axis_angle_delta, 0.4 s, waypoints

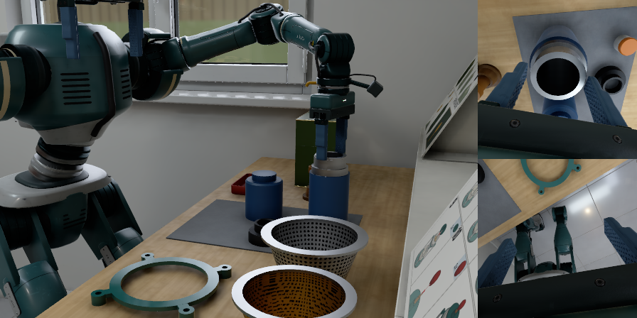R 377 -177 378, 0 0 -100, 0 -100 0, 110. L 551 249 164, 0 0 -100, 0 -100 0, 72. Base. Camera 1041 -704 399, -59 77 -23, 79 61 -1

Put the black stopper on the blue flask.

right position: 0.0 0.0 0.0
left position: -0.1 -0.2 1.0; rotation: 0.02 0.01 1.00 3.0; gripper: 7.6
base: 0.0 0.0 0.0
